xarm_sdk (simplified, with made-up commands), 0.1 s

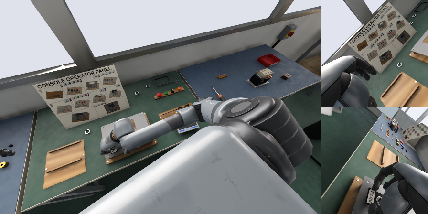R 368 94 61, 0 1 -100, 32 95 1, 15, tips 17 24 108, 26 67 109, 6 45 64, -13 42 57. L 420 390 287, -1 0 -100, -90 43 1, 85, tips 17 4 123, 28 -98 125, 6 -98 124, -13 -41 67. Base. Head -33 57. Camera 109 -38 714, 45 -29 -84, -54 -84 0
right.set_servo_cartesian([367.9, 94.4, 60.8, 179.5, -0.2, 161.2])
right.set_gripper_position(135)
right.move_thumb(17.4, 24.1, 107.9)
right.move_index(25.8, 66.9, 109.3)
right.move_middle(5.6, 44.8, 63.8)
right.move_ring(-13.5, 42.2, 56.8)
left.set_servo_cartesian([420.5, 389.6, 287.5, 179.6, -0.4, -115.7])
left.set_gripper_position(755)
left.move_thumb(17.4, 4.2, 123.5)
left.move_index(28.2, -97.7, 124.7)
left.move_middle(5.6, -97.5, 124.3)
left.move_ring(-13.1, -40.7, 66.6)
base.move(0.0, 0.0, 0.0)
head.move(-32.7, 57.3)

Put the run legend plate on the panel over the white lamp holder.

right.set_servo_cartesian([368.1, 94.5, 59.7, 179.6, 0.3, 161.2])
right.set_gripper_position(3)
right.move_thumb(17.3, 27.9, 106.8)
right.move_index(24.7, 61.3, 107.0)
right.move_middle(5.6, 44.4, 63.9)
right.move_ring(-13.2, 41.4, 57.2)
left.set_servo_cartesian([420.5, 389.8, 287.4, 179.6, -0.4, -115.7])
left.set_gripper_position(758)
left.move_thumb(17.3, 4.3, 123.4)
left.move_index(28.5, -98.3, 124.5)
left.move_middle(5.6, -97.2, 124.4)
left.move_ring(-13.0, -40.7, 67.1)
head.move(-32.6, 57.3)
